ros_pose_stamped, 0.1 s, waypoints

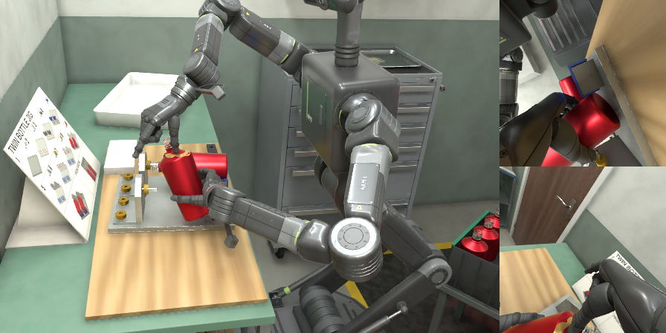R 516 98 229, 17 10 -98, 87 46 20, 70, tips 8 -10 122, 16 105 124, 6 44 74, -10 40 66, -22 39 59. L 444 77 96, 72 -62 -31, 66 75 5, 69, tips 10 -1 124, 22 -84 126, 5 -86 127, -13 -89 122, -27 -90 109. Base. Camera 554 1194 762, -21 -86 -46, -98 21 5
right_pose: {position: {x: 0.5162, y: 0.0982, z: 0.2289}, orientation: {x: 0.512, y: 0.853, z: 0.088, w: 0.045}}
right_gripper: {position: 0.0697}
right_thumb: {thumb_x: 0.0081, thumb_y: -0.0102, thumb_z: 0.1219}
right_index: {index_x: 0.0156, index_y: 0.1053, index_z: 0.1238}
right_middle: {middle_x: 0.0063, middle_y: 0.0436, middle_z: 0.0740}
right_ring: {ring_x: -0.0095, ring_y: 0.0405, ring_z: 0.0660}
right_little: {little_x: -0.0215, little_y: 0.0386, little_z: 0.0595}
left_pose: {position: {x: 0.4442, y: 0.0774, z: 0.0964}, orientation: {x: 0.301, y: 0.749, z: -0.191, w: 0.558}}
left_gripper: {position: 0.0689}
left_thumb: {thumb_x: 0.0098, thumb_y: -0.0013, thumb_z: 0.1244}
left_index: {index_x: 0.0216, index_y: -0.0843, index_z: 0.1256}
left_middle: {middle_x: 0.0050, middle_y: -0.0859, middle_z: 0.1265}
left_ring: {ring_x: -0.0126, ring_y: -0.0888, ring_z: 0.1221}
left_little: {little_x: -0.0275, little_y: -0.0897, little_z: 0.1086}
base: {forward: 0.0000, left: 0.0000, turn_left: 0.000}

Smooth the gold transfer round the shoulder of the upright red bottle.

right_pose: {position: {x: 0.5126, y: 0.0917, z: 0.2302}, orientation: {x: 0.508, y: 0.855, z: 0.091, w: 0.050}}
right_gripper: {position: 0.0749}
right_thumb: {thumb_x: 0.0095, thumb_y: -0.0154, thumb_z: 0.1200}
right_index: {index_x: 0.0147, index_y: 0.1055, index_z: 0.1237}
right_middle: {middle_x: 0.0063, middle_y: 0.0437, middle_z: 0.0741}
right_ring: {ring_x: -0.0095, ring_y: 0.0406, ring_z: 0.0661}
right_little: {little_x: -0.0213, little_y: 0.0389, little_z: 0.0590}
left_pose: {position: {x: 0.4441, y: 0.0802, z: 0.0974}, orientation: {x: 0.296, y: 0.749, z: -0.198, w: 0.558}}
left_gripper: {position: 0.0538}
left_thumb: {thumb_x: 0.0205, thumb_y: -0.0404, thumb_z: 0.1214}
left_index: {index_x: 0.0204, index_y: -0.0640, index_z: 0.1235}
left_middle: {middle_x: 0.0043, middle_y: -0.0718, middle_z: 0.1247}
left_ring: {ring_x: -0.0125, ring_y: -0.0810, ring_z: 0.1221}
left_little: {little_x: -0.0284, little_y: -0.0870, little_z: 0.1094}
